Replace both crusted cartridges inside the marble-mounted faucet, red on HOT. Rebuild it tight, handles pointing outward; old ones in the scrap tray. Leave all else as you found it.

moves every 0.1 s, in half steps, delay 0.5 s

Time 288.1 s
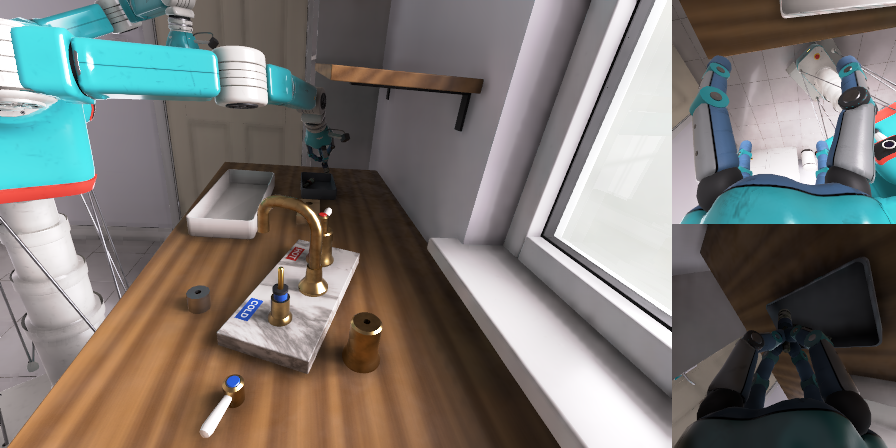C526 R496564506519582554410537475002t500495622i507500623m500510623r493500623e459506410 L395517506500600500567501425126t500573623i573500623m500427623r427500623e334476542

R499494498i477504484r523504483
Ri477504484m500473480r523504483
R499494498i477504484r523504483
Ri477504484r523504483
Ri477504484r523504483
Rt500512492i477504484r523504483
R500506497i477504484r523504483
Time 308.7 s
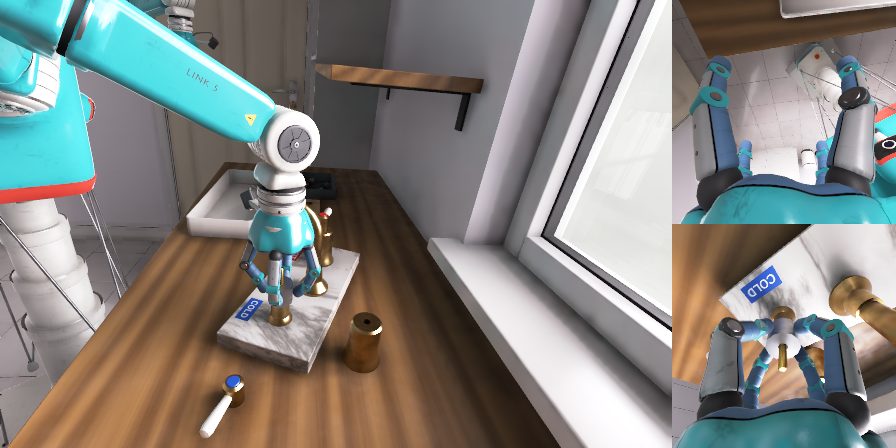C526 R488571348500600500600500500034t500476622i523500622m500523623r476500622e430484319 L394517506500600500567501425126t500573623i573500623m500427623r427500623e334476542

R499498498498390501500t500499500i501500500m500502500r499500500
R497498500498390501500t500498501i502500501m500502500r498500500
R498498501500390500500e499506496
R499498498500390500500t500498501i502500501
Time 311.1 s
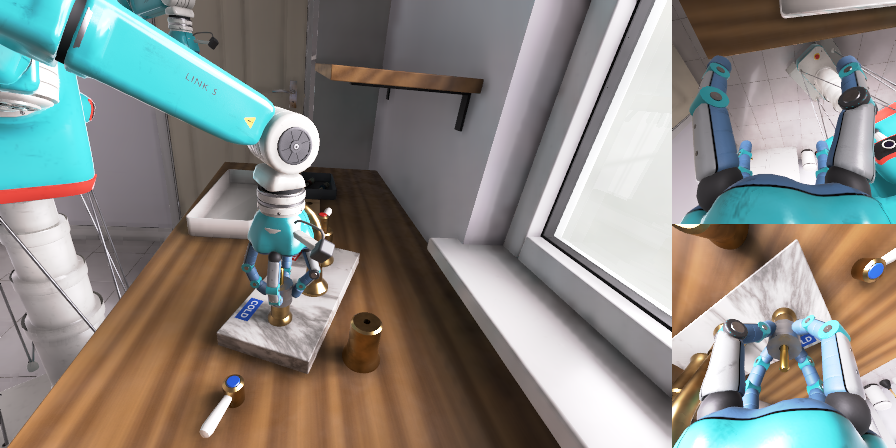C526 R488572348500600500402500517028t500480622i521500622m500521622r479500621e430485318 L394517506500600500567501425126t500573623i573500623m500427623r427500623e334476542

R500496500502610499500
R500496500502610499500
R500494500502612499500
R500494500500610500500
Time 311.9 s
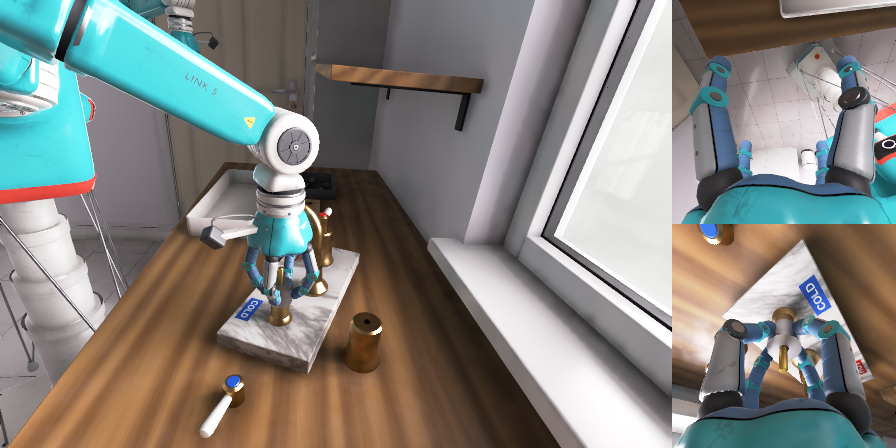C526 R488572348500600500527500596028t500479622i521500622m500521622r479500621e430485318 L394517506500600500567501425126t500573623i573500623m500427623r427500623e334476542

R502494499502594499500
R502494499500556500500
R502494499500520500500
hold
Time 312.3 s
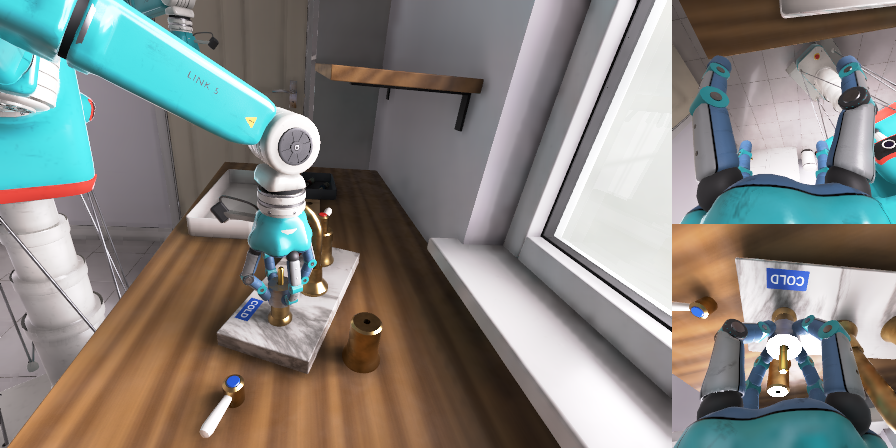C526 R488572348500600500589500545028t500479622i521500622m500521622r479500621e430484319 L394517506500600500567501425126t500573623i573500623m500427623r427500623e334476542

hold
R502494499499498498500t500520489i472500483m500472483r527500484
R502494499499496498500t500507497i489500496m500489496r510500496
R502494499499488498500t500499500i501500500m500501500r499500500
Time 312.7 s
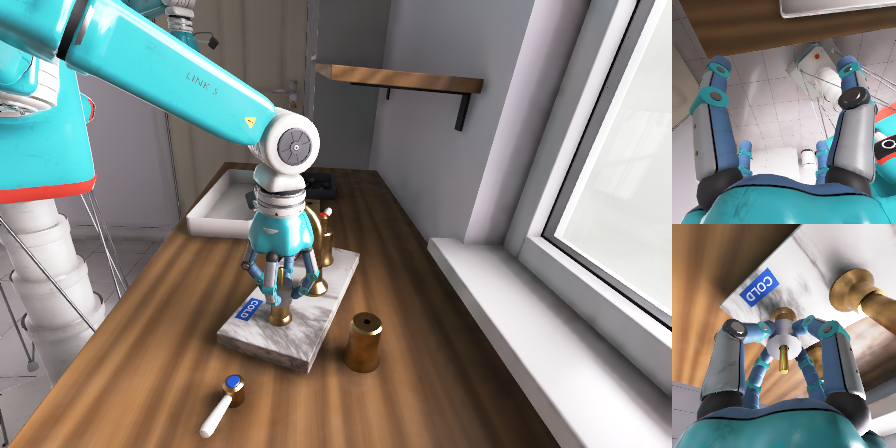C526 R488572348499600500598501481028t500479622i521500622m500521622r479500621e430485318 L394517506500600500567501425126t500573623i573500623m500427623r427500623e334476542

R500494500500478500500t500498500i502500500m500502500r498500500
R499496498500452500500t500498500i503500500m500503500r498500500
R499496498500424500500t500498500m500503500r498500500
R499498498498404501500i502500500m500502500
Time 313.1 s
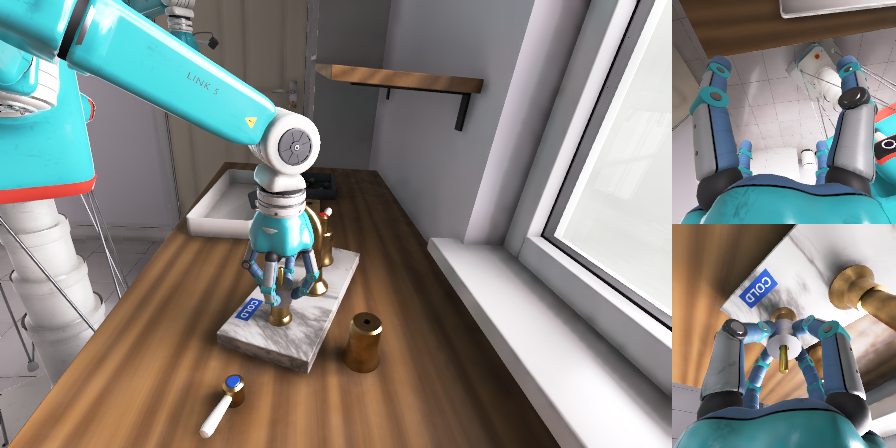C526 R488572348500600500598500481029t500479622i521500622m500521622r478500622e430485318 L394517506500600500567501425126t500573623i573500623m500427623r427500623e334476542

R499498498498394501500r499500500
R499498498500392500500t500498500i503500500m500502500r499500500
R499498498500390500500r498500500
R499498498500390500500t500498500i503500500m500502500e500508497
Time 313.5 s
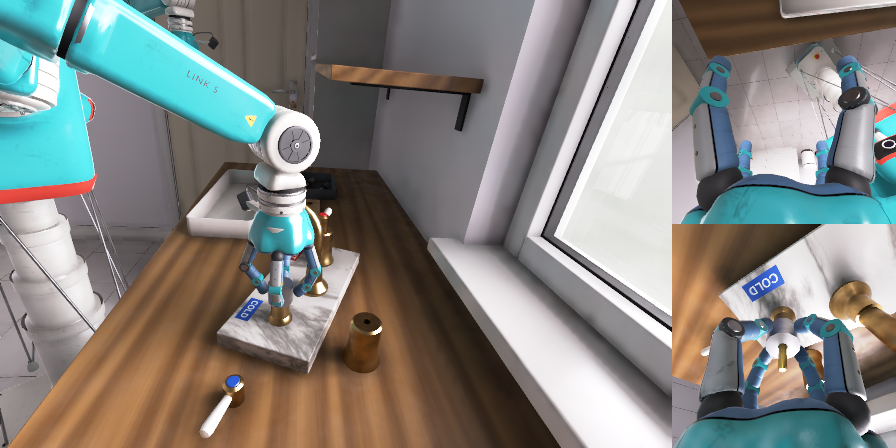C526 R488572348500600500600500508035t500475623i524500623m500524622r475500622e430485318 L394517506500600500567501425126t500573623i573500623m500427623r427500623e334476542

R500498500498390501500m500502501r498500501
R498498501500390500500t500499501
R497498500500390500500
R499498498500390500500
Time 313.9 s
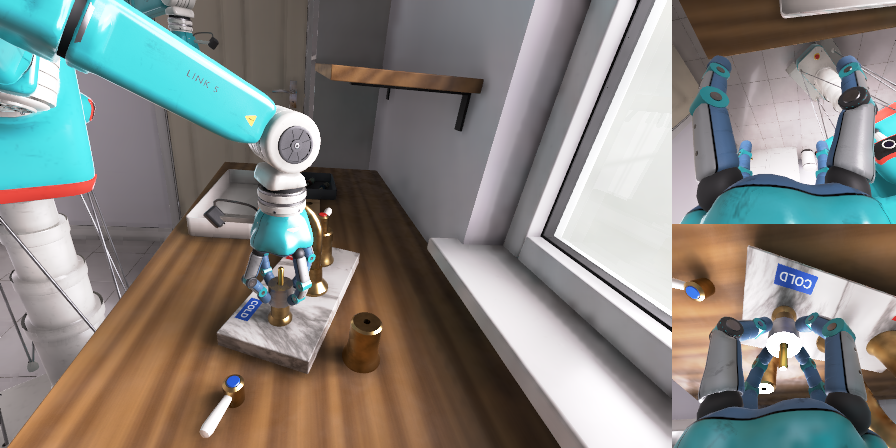C526 R488572348500600500556500583040t500473623i527500623m500527623r474500622e430484318 L394517506500600500567501425126t500573623i573500623m500427623r427500623e334476542

R499498498497390500500
R500498500499390498500
R500496500500390500500
R499496498498390501500
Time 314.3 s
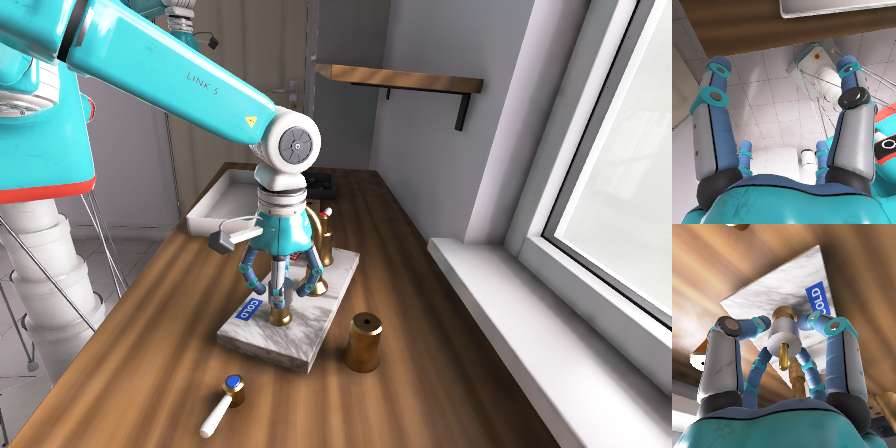C526 R488572348500600500476500597043t500472623i528500623m500529623r472500623e430485318 L394517506500600500567501425126t500573623i573500623m500427623r427500623e334476542

R497498500498392501500t500505500i497500501m500495500r505500500e500508497
R497498500500400500500t500511500i489500501m500488500r512500500
R499498498500414500500t500506500r511500500
R499498498500450500500t500506500i494500500m500494500r506500500
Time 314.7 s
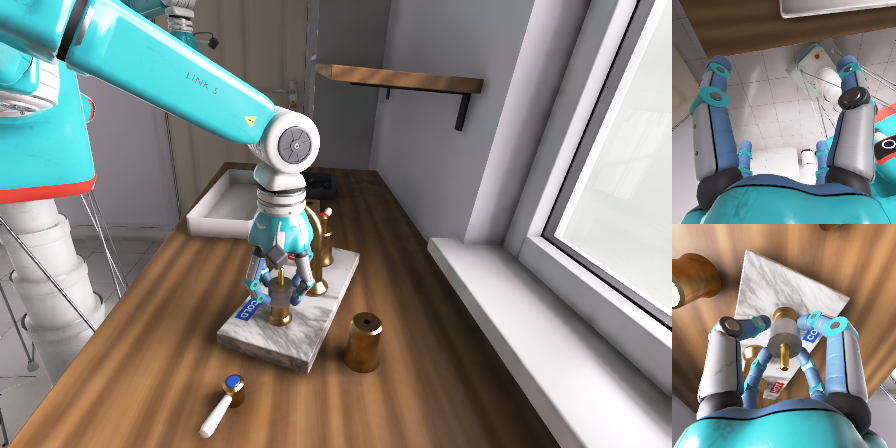C526 R488572348500600500412500547044t500472624i528500623m500529623r472500623e430485318 L394517506500600500567501425126t500573623i573500623m500427623r427500623e334476542

R499498498500484500500t500508497i492500496m500490496r509500496
R499500498t500518491i476500487m500475486r524500487
R499500498500506500500t500526484i466500477m500465476r534500476
R499500498500540500500t500524486i469500480m500467478r532500479
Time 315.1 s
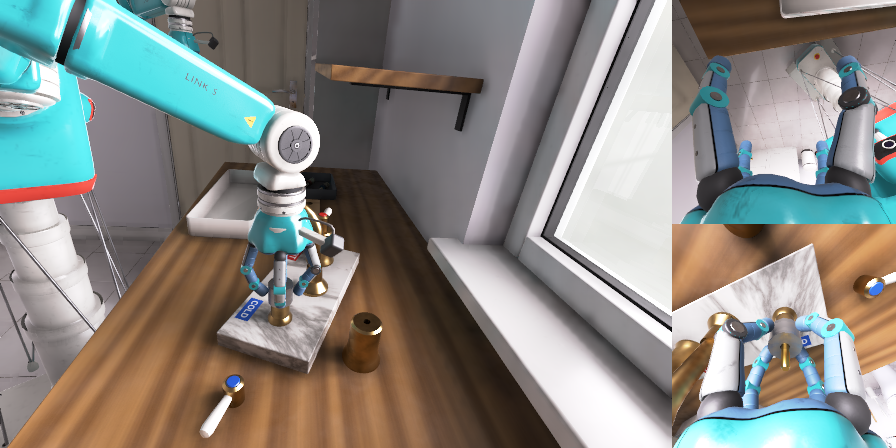C526 R488572348500600500403500474032t500478624i523500624m500523625r478500624e430486318 L394517506500600500567501425126t500573623i573500623m500427623r427500623e334476542

R499498498500580500500i469500480
R499498498500600500500t500525485i467500479m500465477r533500478
R499498498502606499500t500526484i466500477m500465475r534500476
R499498498502610499500
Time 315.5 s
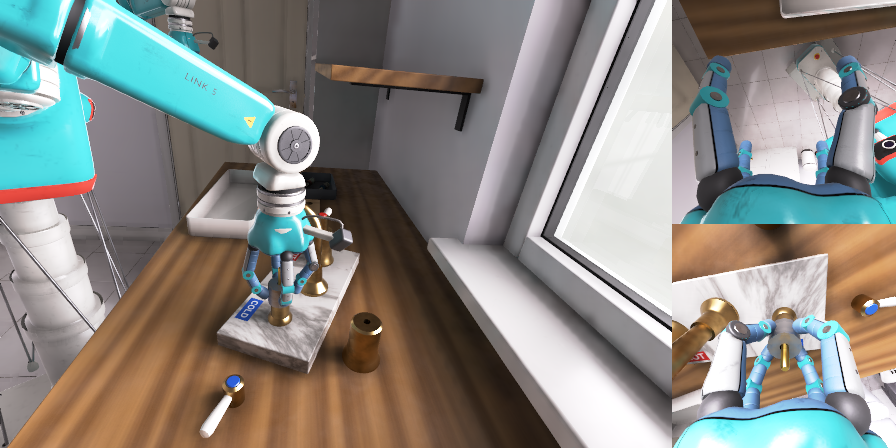C526 R488572348500600500405500468029t500479624i522500623m500522624r479500624e430486318 L394517506500600500567501425126t500573623i573500623m500427623r427500623e334476542

R499498498500610500500
R500498500500610500500
R500498500502612499500e499502498
R500496500502610499500m500464475r535500476
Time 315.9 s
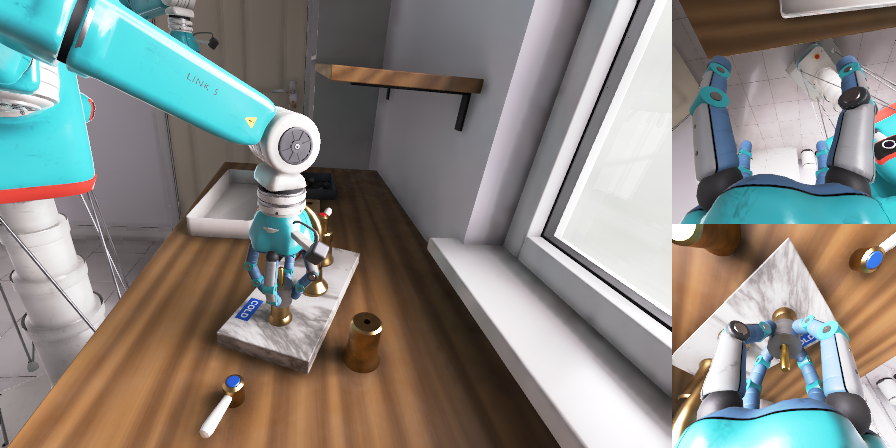C526 R488572348500600500404500527028t500480623i521500623m500521624r479500623e430485318 L394517506500600500567501425126t500573623i573500623m500427623r427500623e334476542

R500496500502610499500t500526483i465500476m500464474r535500475
R500498500502610499500
R500496500502610499500
R500496500500610500500t500527483i464500475m500462473r536500474
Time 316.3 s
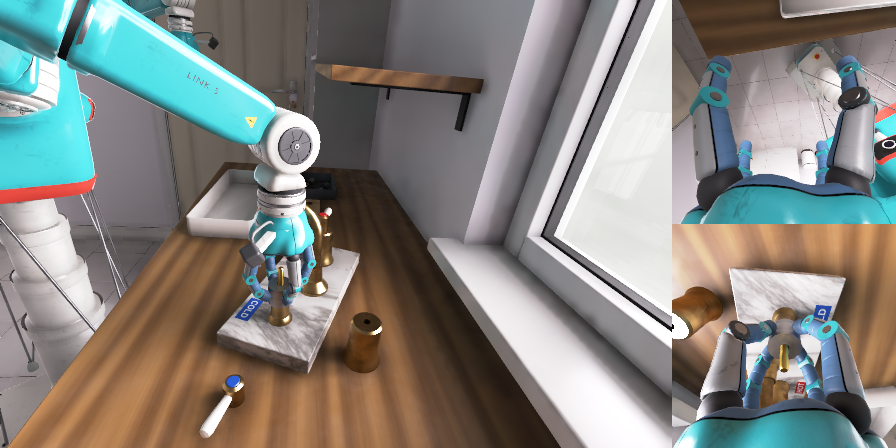C526 R488572348500600500456500590028t500480623i521500623m500521623r480500623e430485318 L394517506500600500567501425126t500573623i573500623m500427623r427500623e334476542

R500496500500610500500t500528482i463500473m500461471r538500472e502506499
R500496500502610499500t500529481i462500472m500461470r538500471
R500496500502610499500
R500496500502606499500
